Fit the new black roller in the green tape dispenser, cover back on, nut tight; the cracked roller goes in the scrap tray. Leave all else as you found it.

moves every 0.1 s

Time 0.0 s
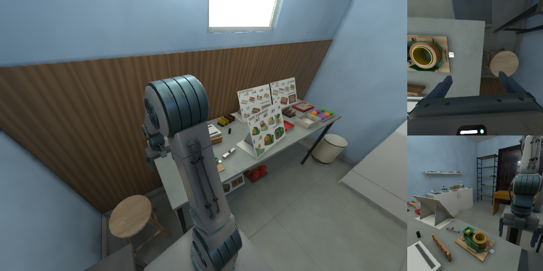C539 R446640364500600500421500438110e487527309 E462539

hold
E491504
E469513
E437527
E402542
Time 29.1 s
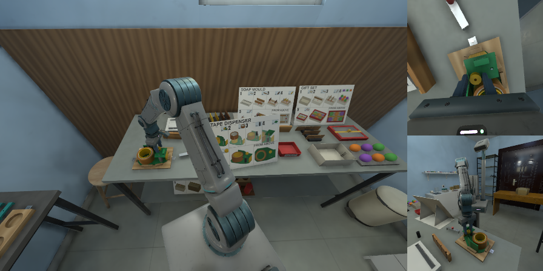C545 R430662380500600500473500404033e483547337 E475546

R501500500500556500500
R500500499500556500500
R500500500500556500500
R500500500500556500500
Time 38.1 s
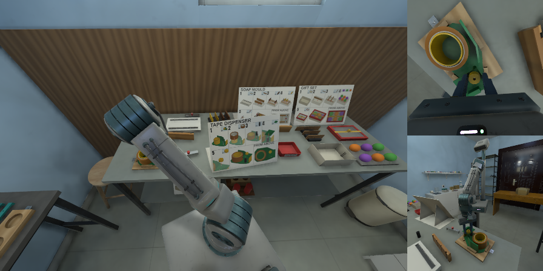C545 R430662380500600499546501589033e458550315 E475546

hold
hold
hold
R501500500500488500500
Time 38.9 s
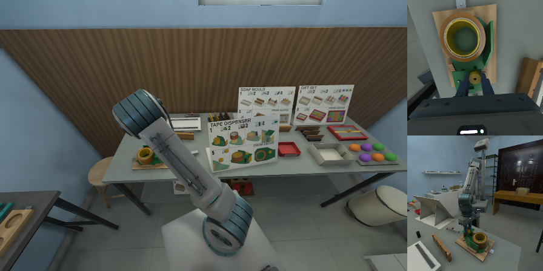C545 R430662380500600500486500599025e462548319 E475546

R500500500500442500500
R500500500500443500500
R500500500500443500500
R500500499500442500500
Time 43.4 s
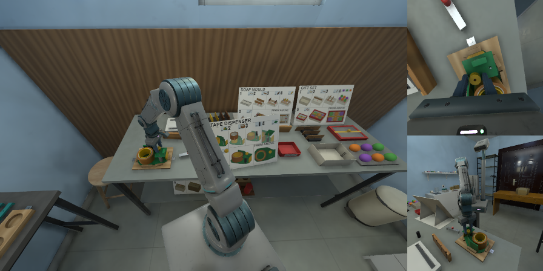C545 R430662379500600499468500405033e483547337 E475546

R500500500500557500500
R500500500500558500500
R500500500500558500500
R500500500500557500500
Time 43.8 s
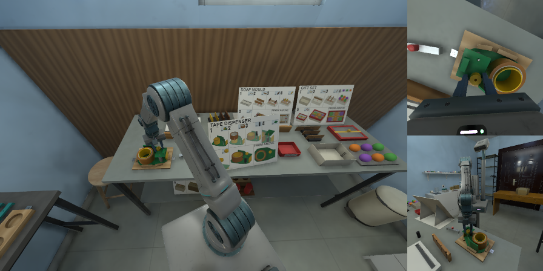C545 R430662379500600499409500459033e477546331 E475546

R500499500501557500500
R500500500501557500500
R500500500500558500500
R499501497499558501500
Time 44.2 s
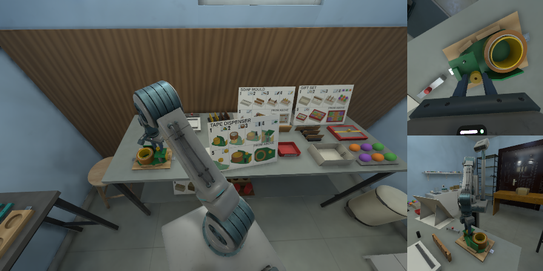C545 R430662380500600500408500539033e471546326 E475546

R500500499500558500500
R501500500500557500500
R500501500500557500500
R500501500500557500500
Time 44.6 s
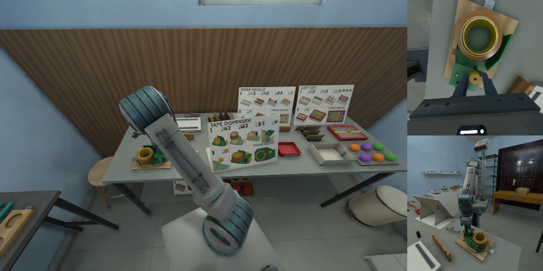C545 R430662379500600500466500594033e464547321 E475546

R501500500500557500500
R501500500500558500500
R500500500500554500500
R500500500500535500500
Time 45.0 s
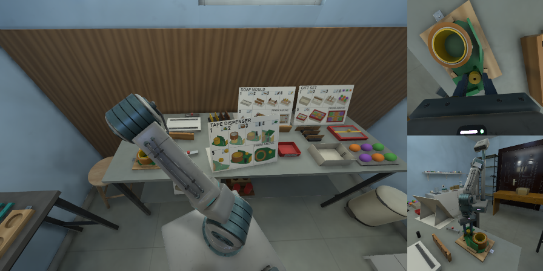C545 R430662380500600500542500591033e458550316 E475546

hold
hold
hold
R500500500500500500467
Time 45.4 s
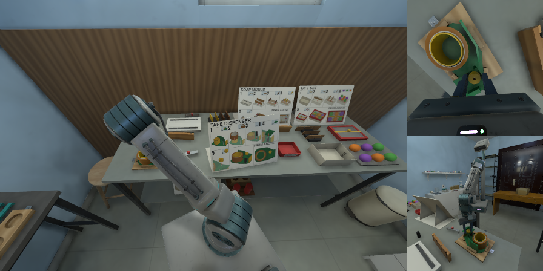C545 R430662380500600500546500589031e457550315 E475546

R500500500
hold
hold
R500500500500488500500
R500500500500467500500
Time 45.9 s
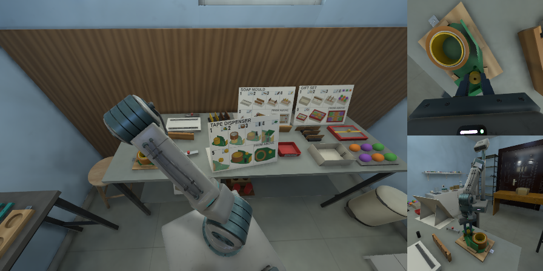C545 R430662380500600500541500591025e458550315 E475546

R500500500500451500500
R500500500500446500500
R500500500500445500500
R500500500500445500500
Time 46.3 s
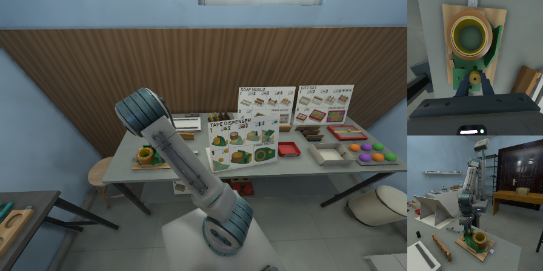C545 R430662380500600500470500595025e463548320 E475546

R500500500500445500500e517496514
R500500500500445500500
R500500499500445500500
R500500499500445500500
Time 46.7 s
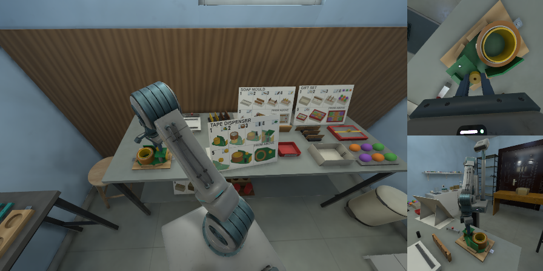C545 R430662380500600500411500546025e470546325 E475546

R501500499500445500500
R501500499500445499500
R501500499500445499500
R501500499499446499500
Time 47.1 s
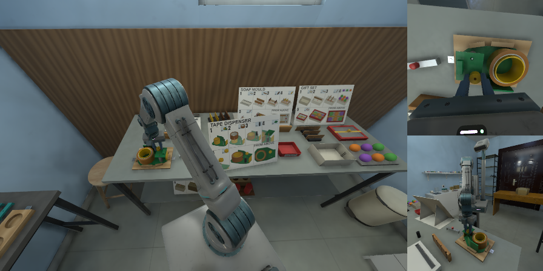C545 R430662380500600500405500469025e476546330 E475546

R501500499499446499500
R501500499499445500500
R502500499500445500500
R502500500500445499500
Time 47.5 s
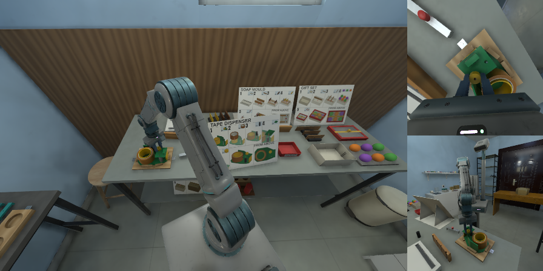C545 R430662379499600500454500411025e481546335 E475546

R501500500500445499500
R501500500500445499500
R502500500500446500500
R502500501500445500500
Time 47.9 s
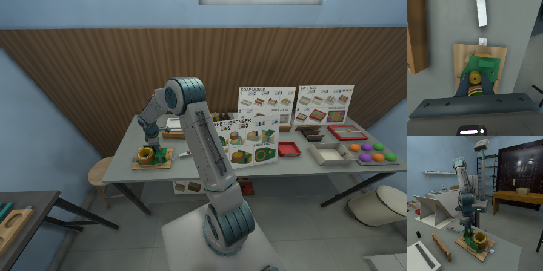C545 R430662379500600500530500405025e487548340 E475546

R501500501500445499500
R501500501500445499500
R501500501500446500500
R501500501500445500500
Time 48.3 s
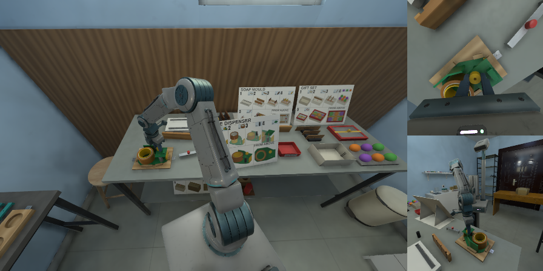C545 R430662379500600499589500454025e493551346 E475546

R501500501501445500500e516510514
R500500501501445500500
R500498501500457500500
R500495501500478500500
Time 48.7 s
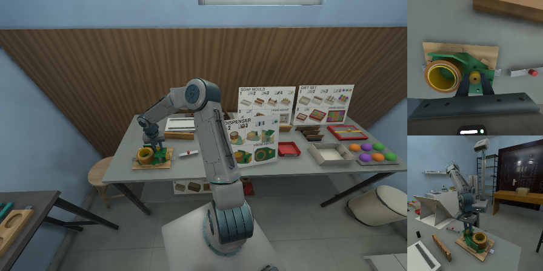C545 R430661379500600500597500525025e499554351 E475546

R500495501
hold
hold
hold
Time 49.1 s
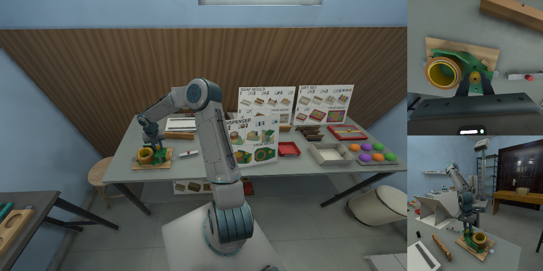C545 R430660379500600500595500530026e499554350 E475546

R503489498500501500500
R509480495500503500500
R524482487500507500500
R538493479499511500500
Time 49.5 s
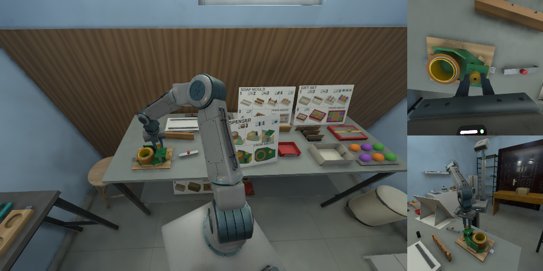C545 R434655377500600500597500526025e503549347 E475546

R546499476499514500500
R547500475499515499500
R547501475500515499500
R545506476500514500500
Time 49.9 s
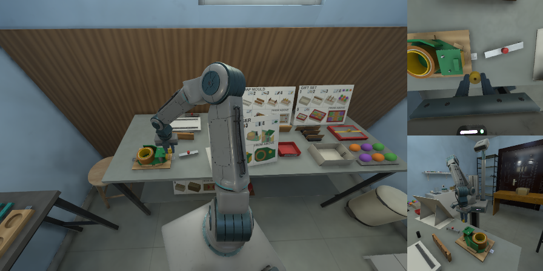C545 R453654367500600500600500505025e513538336 E475546

R539519479499512500500
R529533485499509500500
R516544492499505499500
R506547497
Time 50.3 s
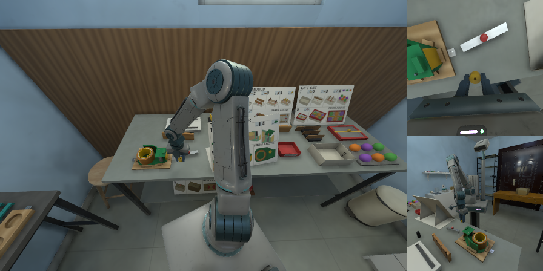C545 R466666361500600499600500492025e514538336 E475546

R501540499
R500529500
R500518500
R500512500
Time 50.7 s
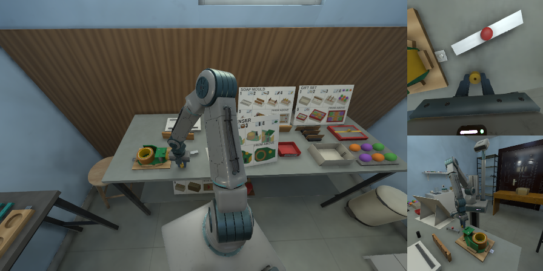C545 R466680360500600499600500492025e508545344 E475546

R500506500
hold
hold
R500500500
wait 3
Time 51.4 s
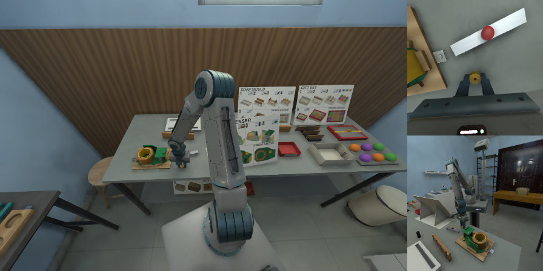C545 R466681360500600499600500492025e507545344 E475546

R500500500500500500510
R500500500500500500508
hold
hold
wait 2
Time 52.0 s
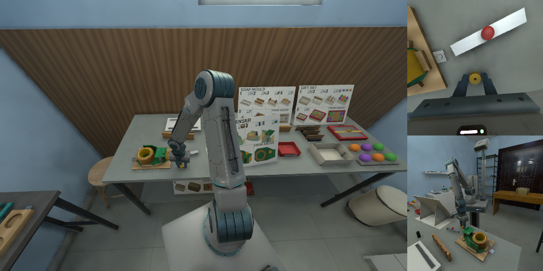C545 R466681360500600499600500492033e507545344 E475546

R500490500
R500478500
R500463500
R497455501
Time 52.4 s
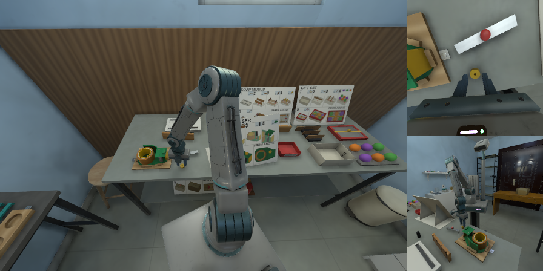C545 R466672360500600499600500492033e511541340 E475546

R489454506500499500500
R479460511500497500500
R467472517500496500500
R459485520500495500500
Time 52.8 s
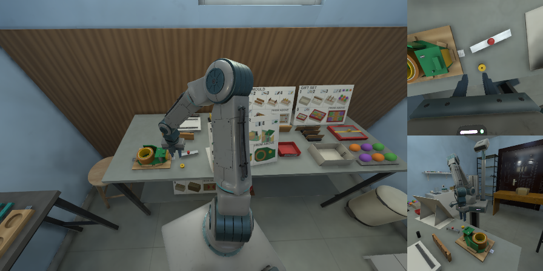C545 R458656365500600500600500495033e514536334 E475546

R456495522500494500500
R458499522500494500500
R468500517500496501500
R478500511500497501500
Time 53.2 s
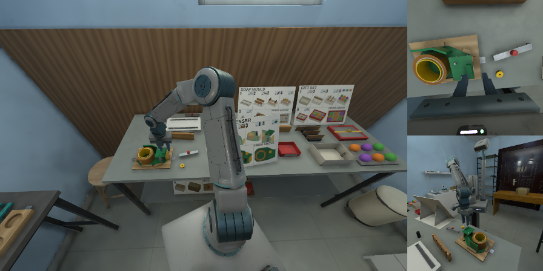C545 R442655373500600499600500503033e506544342 E475546

R489499505
hold
R500500500
hold
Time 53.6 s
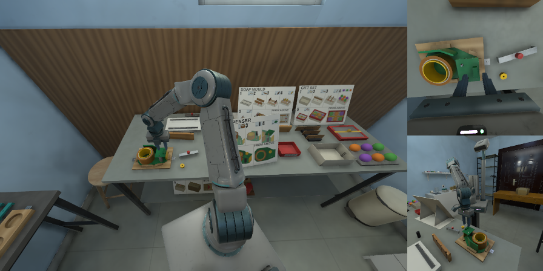C545 R438655374500600499600500504033e504545343 E475546

R500502500
R500509500
R500516500
R500519500
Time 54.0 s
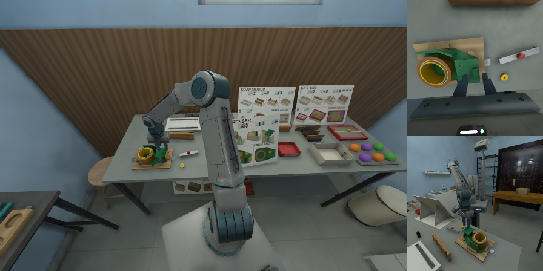C545 R438658374500600499600500504033e503547345 E475546

R501517501
R501510500
hold
R500500500
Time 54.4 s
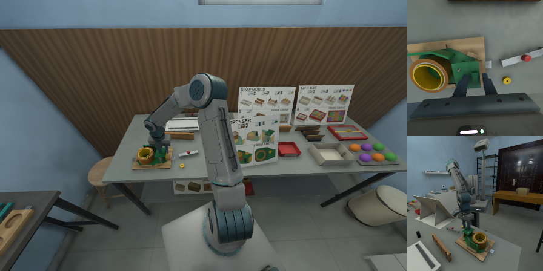C545 R439663374500600499600500504033e502549346 E475546

R500500500500500500467
hold
hold
hold
hold
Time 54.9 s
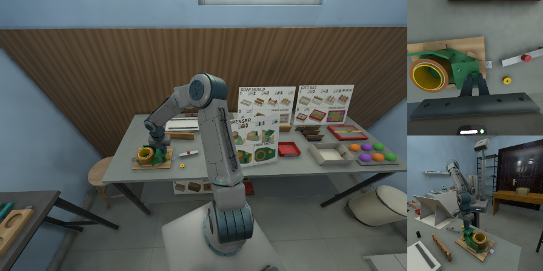C545 R439663374500600499600500504012e502549347 E475546

hold
R501488501
R504478503
R516478513
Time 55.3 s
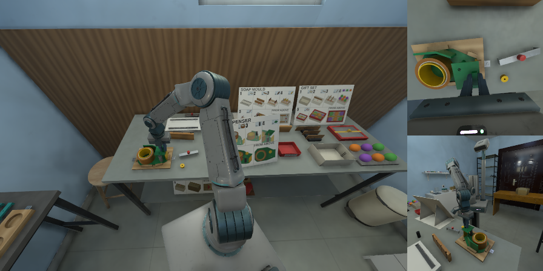C545 R440657375500600499600500504012e504547345 E475546

R529487525
R537494533500500500500
R539498534
R540501534
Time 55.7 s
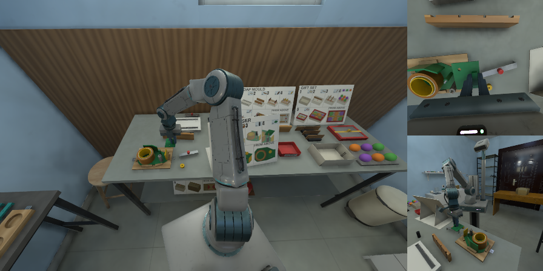C545 R454655388499600499600501504012e513546346 E475546

R539504533
R534516529
R527530523
R515541515
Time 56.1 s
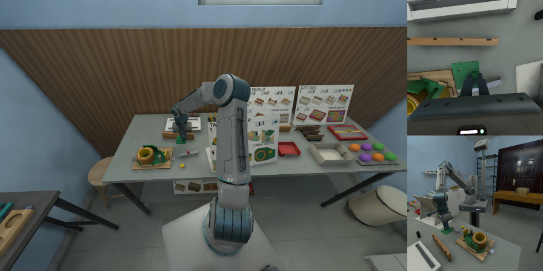C545 R467663400499600499600501504012e521551351 E475546

R506545506
R501538501
R500528499
R500518500
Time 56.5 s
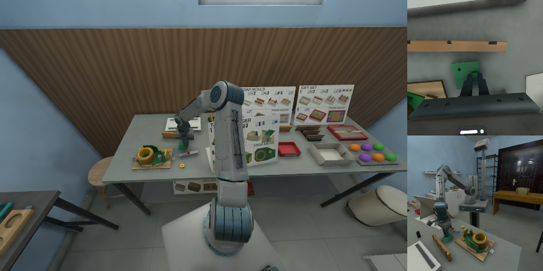C545 R468678400500600499600500504012e519559357 E475546

R500512499
R499506500
hold
hold
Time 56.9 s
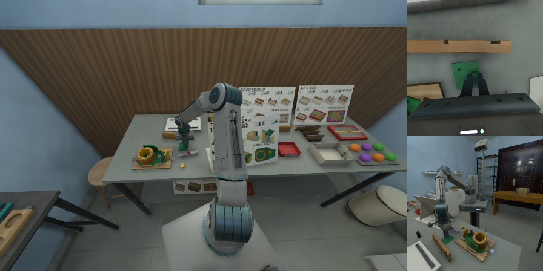C545 R468680400500600499600501504012e518561358 E475546

R500501500500500500522
hold
hold
hold
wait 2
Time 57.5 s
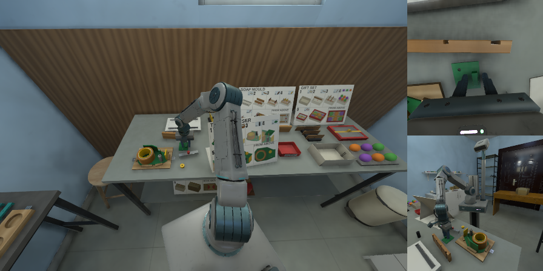C545 R468680400499600500600501504034e518561358 E475546

R500487500
R499472499500501499494
R496456496500502500500
R491451491500505500500
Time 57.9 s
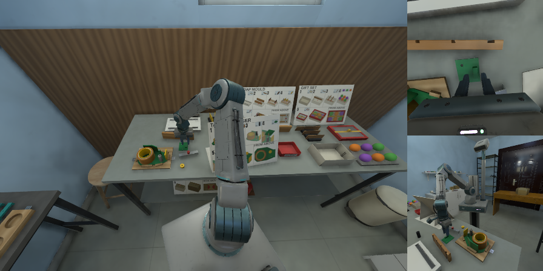C545 R467670400500600500600500503028e519556354 E475546

R481458483500510500500
R470470474500515500500
R463485469500518500500
R462494468500520500500
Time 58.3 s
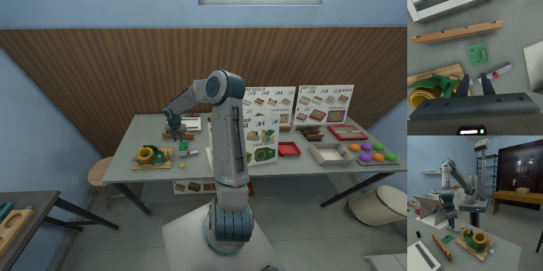C545 R457657390500600500599500484028e513546346 E475546

R462499468499520500500
R463500467499520500500
R463500468500519500500
R465500469500518500500
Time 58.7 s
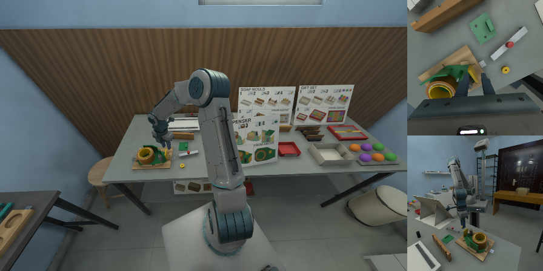C545 R441656377500600500590500457028e501543341 E475546

R471500475500515500500
R481500483500510500500
R491500492500505500500
hold
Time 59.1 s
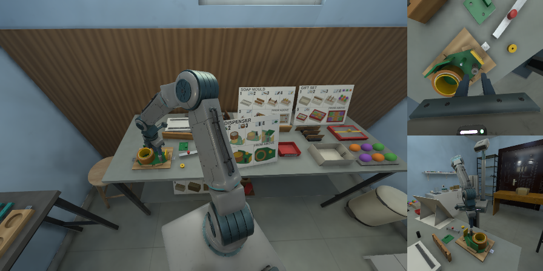C545 R433656369500600500582500443028e494543338 E475546

R500500500
hold
R500501500
R500508500
R500516500
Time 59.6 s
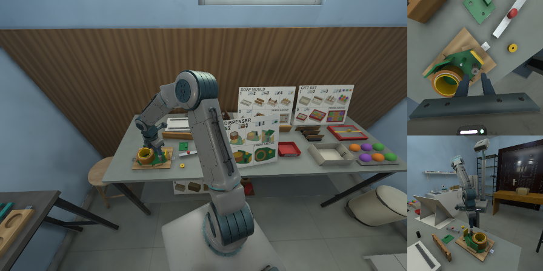C545 R433658369500600499582500443028e494543338 E475546

R500522500
R500522500500500501500
R500520501
R500517500
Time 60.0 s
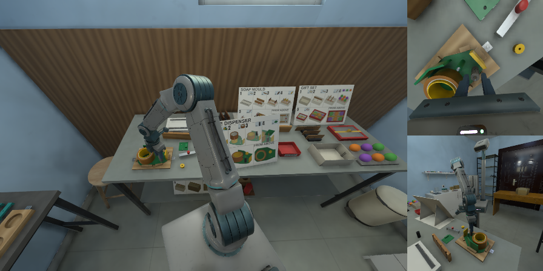C545 R433666369500600499582500443028e491547342 E475546

R500510500
hold
hold
R500500500500500500472
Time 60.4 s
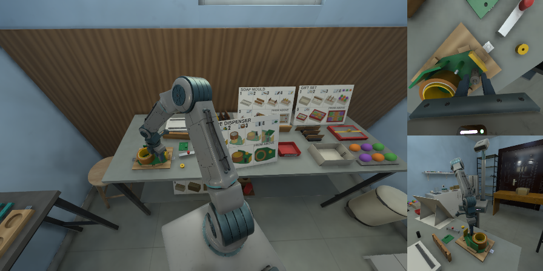C545 R433669369499600499582500443028e491548342 E475546

hold
hold
hold
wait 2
R500486500
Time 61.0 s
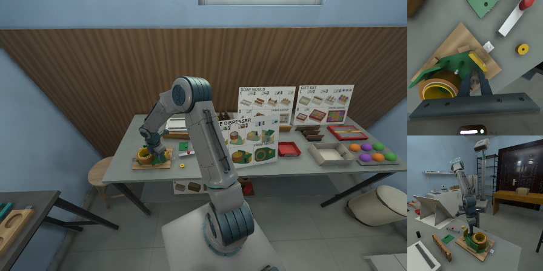C545 R433669369500600499582500443020e491548342 E475546

R500472500
R501456500e517482487
R503450499
R515452496500502500500
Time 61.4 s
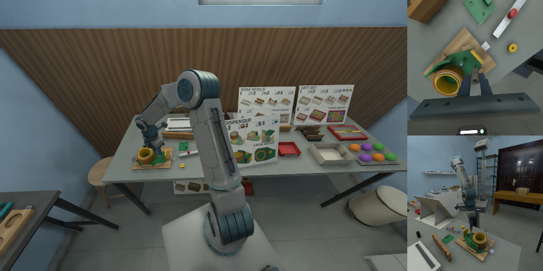C545 R433653369499600500582500443020e497541337 E475546

R529462492499503500500
R543479488499505500500
R551493486499505499500
R555500485500505499500
